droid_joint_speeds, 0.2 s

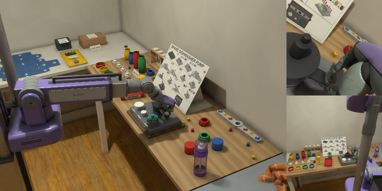R joints 4 85 52 4 -48 -6, 691 -18 915, 0 1 -100, 100 1 0, 1, tips 11 32 121, 16 63 122, 7 33 70, -8 29 64, -17 31 57. Torso joints 662. Base. Camera 208 -1366 1856, 22 84 -50, 96 -28 -5

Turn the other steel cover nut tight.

[-0.05, 0.00, -0.008, -0.22, 0.02, 0.36, 1.00, 0.009, 0.000, 0.000, 0.003, 0.003, 0.004, 0.000, 0.000, 0.000, 0.000, 0.000, 0.000, 0.000, 0.000, 0.000, 0.000, 0.000, 0.000, 0.00]
